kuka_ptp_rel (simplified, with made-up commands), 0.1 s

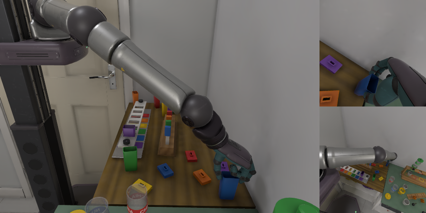R joints 52 97 41 31 -19 29 -45, 658 -419 80, 0 0 -100, 99 -10 0, 41, tips 15 19 124, 24 75 125, 6 75 125, -10 40 64, -21 40 58. Torso joints 946. Camera 438 -843 493, 4 91 -42, 100 -4 1

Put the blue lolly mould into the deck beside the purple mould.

PTP_REL {A1 0.60, A2 -1.63, A3 -0.52, A4 2.20, A5 -0.06, A6 -0.45, A7 0.88}
GRIP(26.4)
SET_index({index_x 0.0, index_y -2.1, index_z -0.3})
SET_middle({middle_x 0.1, middle_y -3.1, middle_z -0.3})
SET_ring({ring_x 0.0, ring_y -0.1, ring_z -1.2})
